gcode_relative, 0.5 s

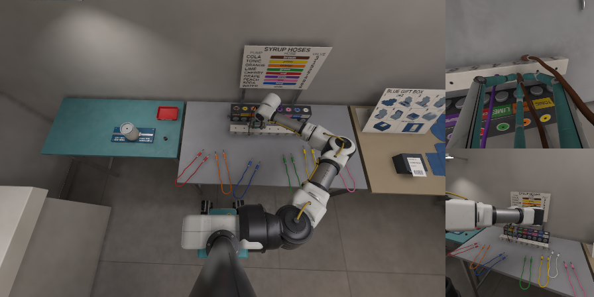R 618 -201 81, 11 14 -98, 59 79 18, 13, tips 0 -13 199, 12 7 199, -10 6 200. Base. Head 0 68. Camera 34 -9 1145, 37 0 -93, 0 -100 0

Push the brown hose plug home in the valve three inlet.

G91 G1 X-0.3 Y-0.7 Z-0.3 A0.0 B0.0 C0.0 S47.8
M100 (thumb) 0.0 28.7 -13.4
M100 (index) -34.7 -20.0 -20.0
M100 (middle) 34.9 -20.3 -21.2
